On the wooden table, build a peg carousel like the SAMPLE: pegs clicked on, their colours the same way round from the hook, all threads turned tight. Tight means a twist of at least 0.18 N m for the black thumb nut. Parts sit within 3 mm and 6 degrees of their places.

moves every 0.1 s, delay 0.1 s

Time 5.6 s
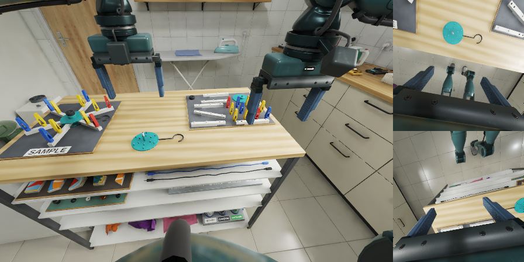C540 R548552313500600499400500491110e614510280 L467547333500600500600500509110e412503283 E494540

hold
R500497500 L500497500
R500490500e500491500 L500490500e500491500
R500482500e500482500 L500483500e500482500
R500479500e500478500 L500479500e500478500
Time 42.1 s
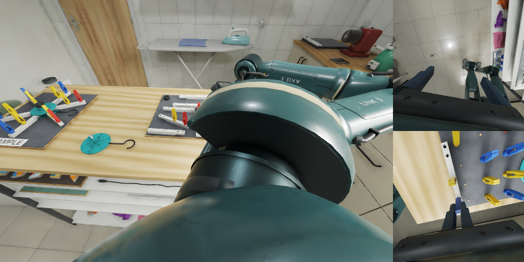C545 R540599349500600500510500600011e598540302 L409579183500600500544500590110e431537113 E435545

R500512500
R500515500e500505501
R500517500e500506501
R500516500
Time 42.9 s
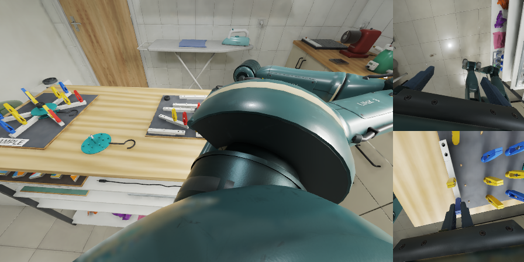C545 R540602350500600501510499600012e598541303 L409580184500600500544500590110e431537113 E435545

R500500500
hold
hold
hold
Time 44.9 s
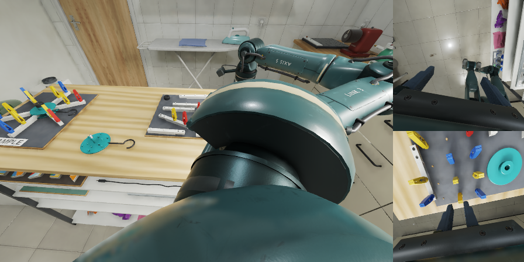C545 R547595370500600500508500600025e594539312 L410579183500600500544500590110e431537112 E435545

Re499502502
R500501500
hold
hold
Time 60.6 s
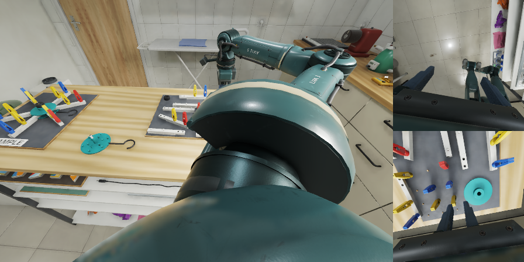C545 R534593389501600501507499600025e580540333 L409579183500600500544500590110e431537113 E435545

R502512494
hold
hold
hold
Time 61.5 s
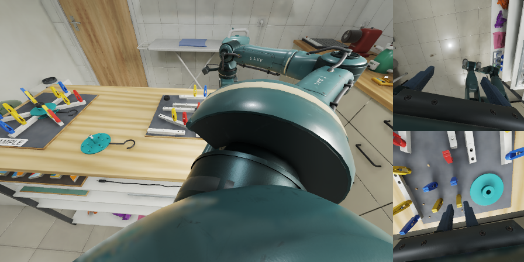C545 R535600387501600500508500600025e583540330 L409579183500600500544500590110e431537113 E435545

R500510500
hold
hold
R500500500500500501476
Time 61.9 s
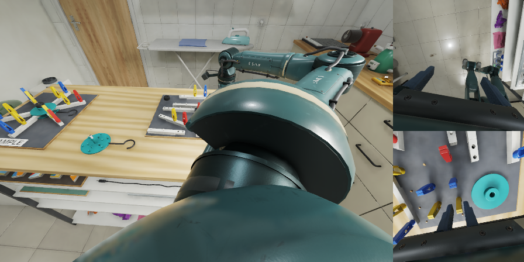C545 R535605387501600500508500600025e583540330 L409579183500600500544500590110e431537113 E435545

hold
hold
hold
hold
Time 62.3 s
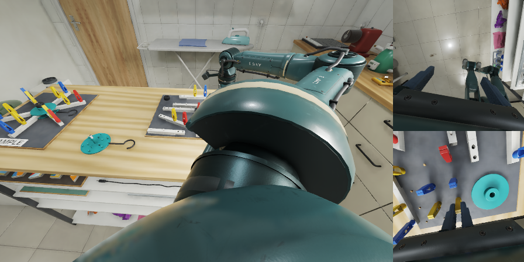C545 R535605387500600500508500600012e583540330 L409579183500600500544500590110e431537113 E435545

hold
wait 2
R500490500e500503500
R500478500e501503499
R499464500
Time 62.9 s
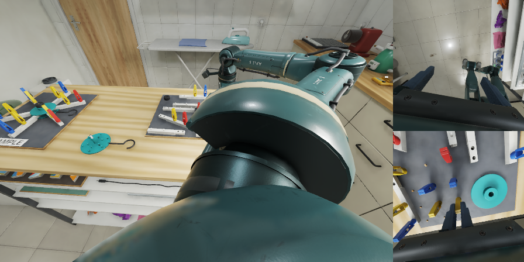C545 R535600387500600500508500600011e583541330 L409579183500600500544500590110e431537112 E435545

R496457501
R484463507
R469475514
R457492518499501499500e468503531
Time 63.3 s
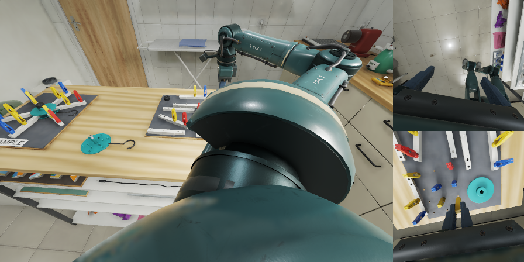C545 R530586389500600500508500600011e581539332 L409579183500600500544500590110e431537113 E435545

R452505520
R452511521
R453511521
R453510520
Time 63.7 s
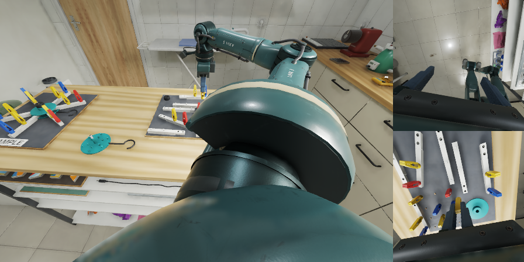C545 R510588398501600499508501600011e566540345 L409579183500600500544500590110e431537112 E435545

R457511518
R471514513
R486515507
R495510503
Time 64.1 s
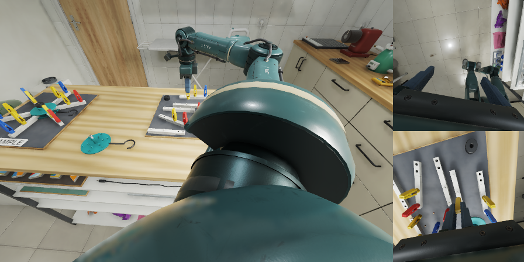C545 R495594405501600499508501600011e549542354 L409579183500600500544500590110e431537112 E435545

R498504501
hold
hold
hold
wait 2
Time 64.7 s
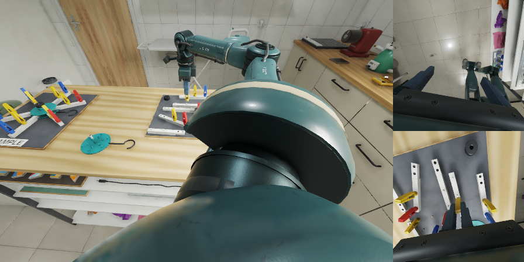C545 R494595405500600500508500600011e549542354 L409579183500600500544500590110e431537113 E435545

R498504498500501500500
R496508497
R496510498
R498509499
R500509500
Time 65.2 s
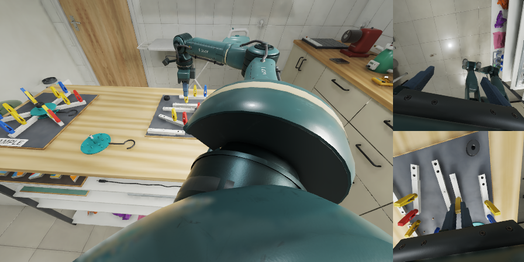C545 R493598404500600500509500600011e548542354 L409579183500600500544500590110e431537113 E435545

R500510500
R500512500
R500515500500500500500
R500518500
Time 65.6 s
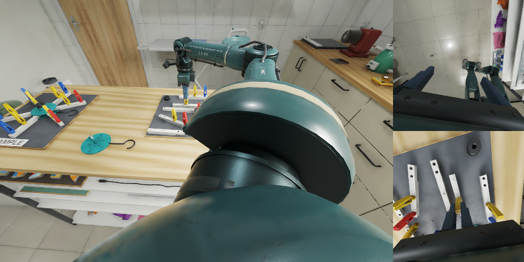C545 R493601405500600500509500600011e548543355 L409579184500600500544500590110e431537113 E435545

R500519500
hold
R501518500
R501511500
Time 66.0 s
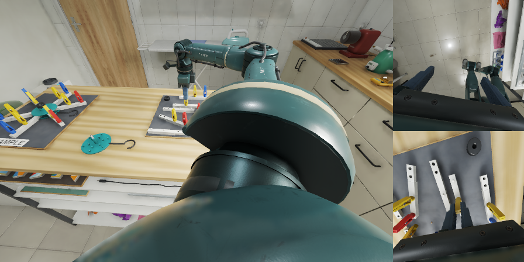C545 R493602405499600501510499600011e548543355 L409580184500600500544500590110e431537114 E435545

R501503500
R501502500
hold
hold
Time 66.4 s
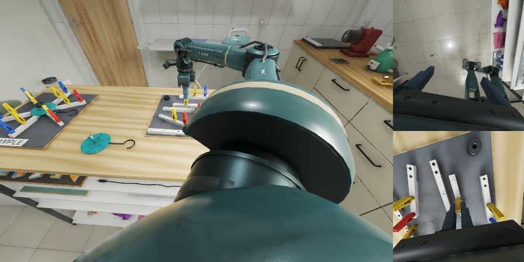C545 R493601404499600500510500600011e549543354 L410579183500600500544500590110e431537112 E435545

hold
R501502500500500499513
hold
hold
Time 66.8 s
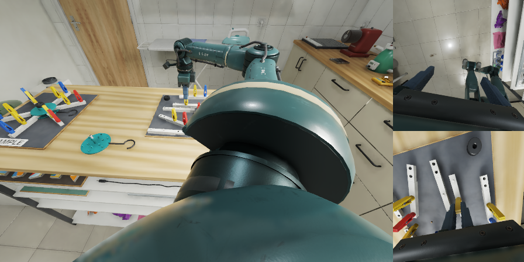C545 R493601404500600500510500600016e549543354 L409579183500600500544500590110e431537113 E435545

hold
R500498500
R499490500
R500481500
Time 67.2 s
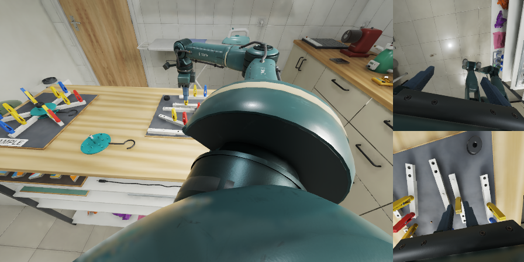C545 R493602404500600500509500600024e549543354 L409579183500600500544500590110e431537113 E435545

R503471498500500500503
R508466496
R522478488
R535495481499499500500
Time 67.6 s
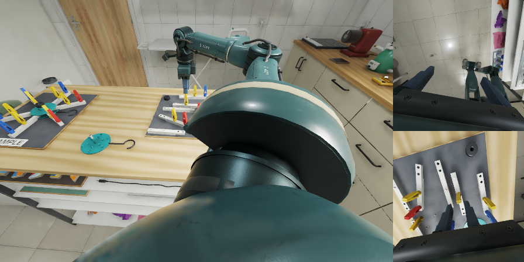C545 R494590403500600501509499600027e550542353 L409579183500600500544500590110e431537113 E435545

R543506477e544497479
R542509477500498500500e542500477
R540510478
R536511481
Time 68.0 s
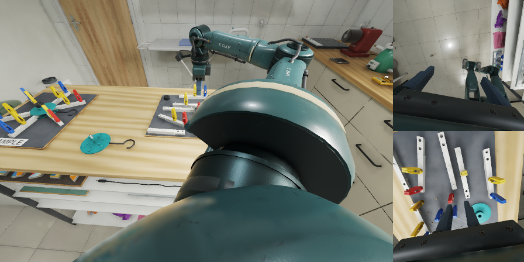C545 R511590394500600501508499600027e567540345 L410579183500600500544500590110e431537113 E435545

R525514487
R511514494499499500500
R503510498
R501504500
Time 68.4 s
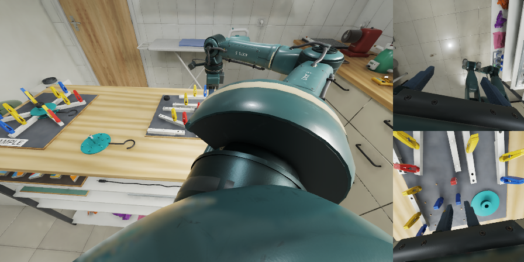C545 R521596388500600500506500600027e576539337 L409579183500600500544500590110e431537113 E435545

hold
hold
hold
R499509500500501500500
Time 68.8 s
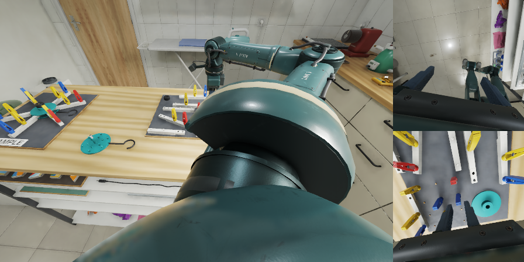C545 R522597388500600500506500600027e576539337 L409579183500600500544500590110e431537113 E435545

R499517500500502500500
R500519500
R500517500
R500511500
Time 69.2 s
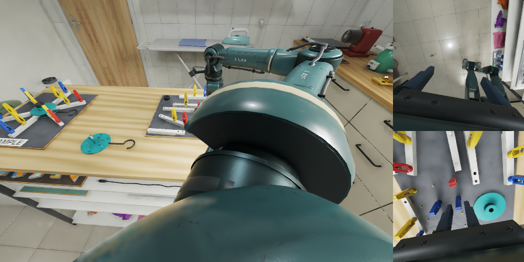C545 R521604388500600500508500600027e576539338 L409579183500600500544500590110e431537113 E435545

hold
hold
R500499500500500500473
hold
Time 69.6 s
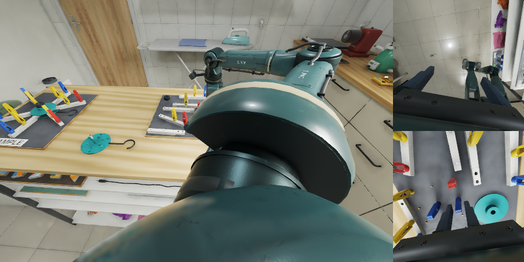C545 R522605388500600500508500600026e576539338 L409579183500600500544500590110e431537113 E435545

hold
hold
hold
hold
R500489500
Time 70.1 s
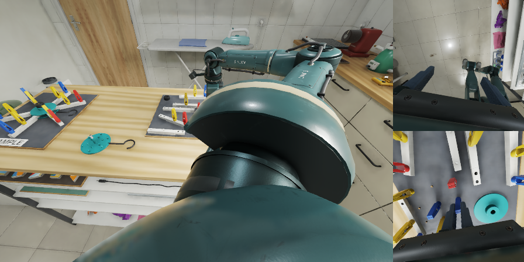C545 R522605388500600500508500600011e576539338 L409579183500600500544500590110e431537113 E435545

R499475500
R496461501e500502500
R491456503e493503506
R475464510e478502518
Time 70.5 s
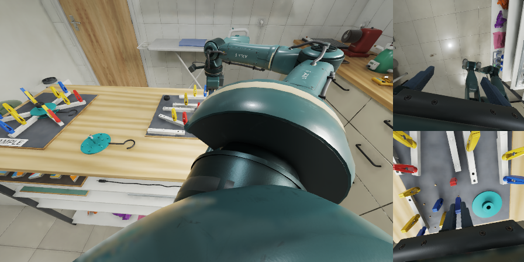C545 R520593389500600500508500600011e575539339 L409579183500600500544500590110e431537113 E435545

R458477517e464503527
R449488521
R446492522
R447494521501499500500
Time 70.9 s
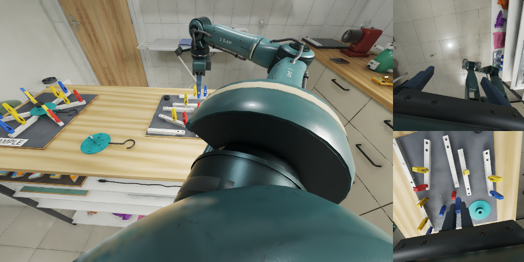C545 R503583396500600499508501600011e557540351 L410579183500600500544500590110e431536112 E435545

R449497520
R457512517
R468528513
R484533507
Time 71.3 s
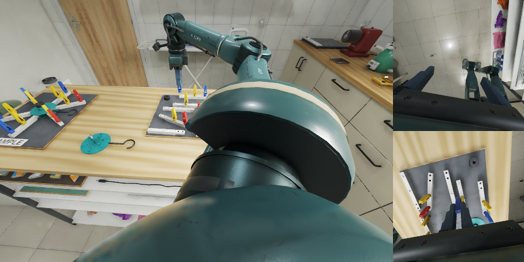C545 R484584403500600499507501600011e541542356 L410579183500600500544500590110e431537113 E435545

R496527503
R501516501
R500506500
hold
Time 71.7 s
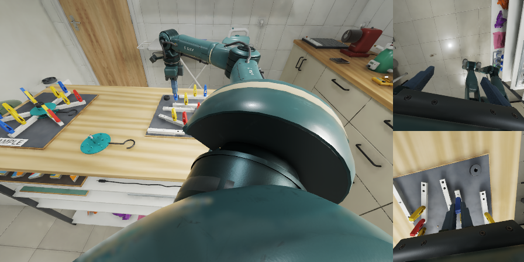C545 R480595405500600500507500600011e537544357 L409579183500600500544500590110e431537113 E435545

hold
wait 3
R498504500
R497508500500499500500
R497510499
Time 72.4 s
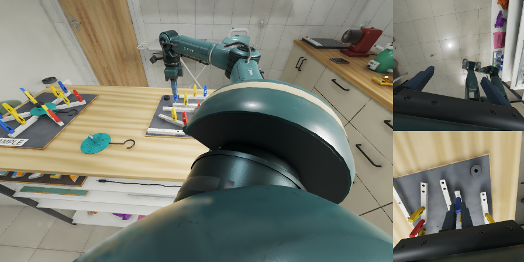C545 R480596405500600500507500600011e537545357 L409579183500600500544500590110e431537113 E435545

R499509500
R500509500
R500510500
R500512500e501498500
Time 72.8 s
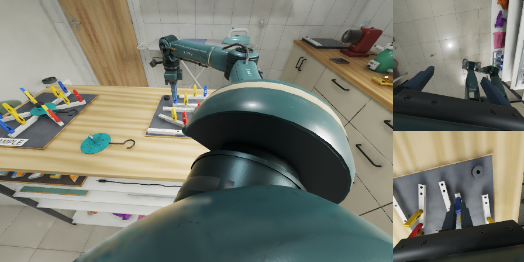C545 R479600405500600500506500600011e536545357 L409579183500600500544500590110e431537113 E435545

R500515500
R500518500
R500520500
R500520500
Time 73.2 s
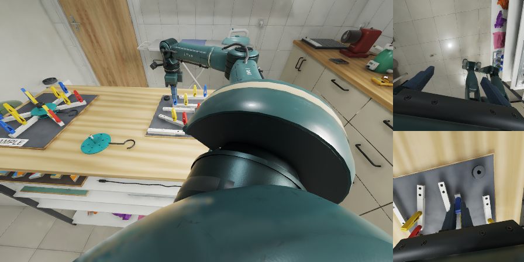C545 R479601406500600501507499600011e536545358 L409579184500600500544500590110e431537113 E435545

R500518500
R501511500
R501503500
R501502500
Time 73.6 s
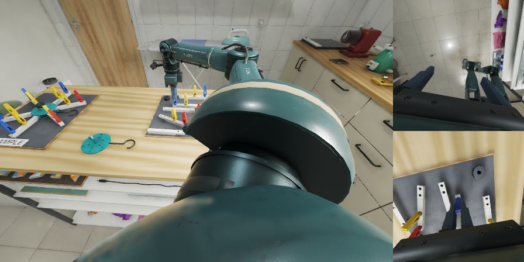C545 R479601405499600501507499600011e537545357 L409579184500600500544500590110e431537113 E435545

R501502500
hold
hold
R501502500500500499513
hold
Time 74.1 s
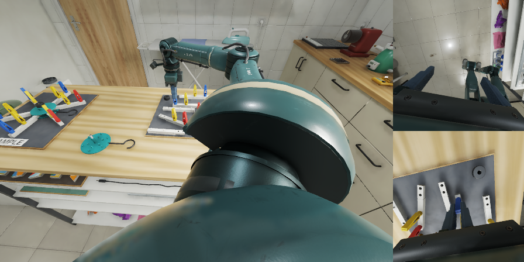C545 R479601405500600500506500600011e537545357 L409579183500600500544500590110e431537113 E435545

hold
hold
R500497500
R500489500
